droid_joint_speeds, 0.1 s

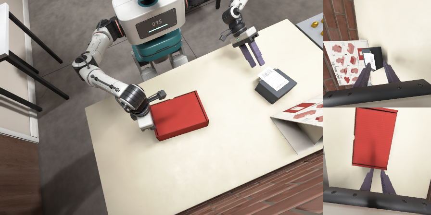R joints 109 24 -94 57 103 -103 -51, 577 -203 966, 0 0 -100, 100 -9 0, 27. L joints 122 87 -121 142 38 -72 -12, 480 370 911, 79 20 -58, -56 -14 -82, 46. Torso joints 233. Base. Camera 856 -135 1673, -43 0 -91, 35 92 -17

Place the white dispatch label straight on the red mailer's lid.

[0.00, 0.00, 0.00, 0.00, 0.00, 0.00, 0.00, 0.79, -0.12, -0.28, 0.03, -0.45, 0.02, 0.26, 0.00, 0.64, 0.000, 0.000, 0.000, 0.00]
